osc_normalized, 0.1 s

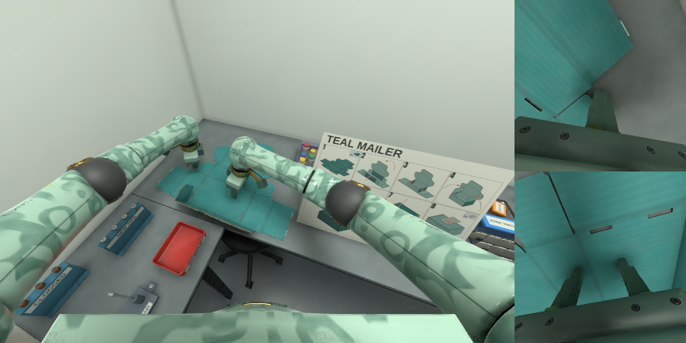R 500 70 16, 7 16 -98, -91 42 0, 56. L 623 262 14, 11 13 -99, 95 27 14, 0. Base. Head 0 50. Camera 124 0 565, 64 0 -76, 0 -100 0

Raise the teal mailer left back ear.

[0.000, 0.000, 0.000, 0.000, 0.000, 0.000, -0.02, -0.002, -0.004, 0.016, 0.000, 0.000, 0.000, 0.99, 0.000, 0.000, 0.000, 0.000, 0.000]
